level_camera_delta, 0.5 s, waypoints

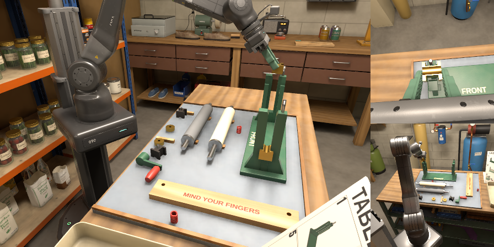R 296 228 845, 59 78 -20, -33 0 -95, 34. Base. Camera 468, -1 47 88, 100 1 0

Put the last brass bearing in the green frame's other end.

R499586501499500500497
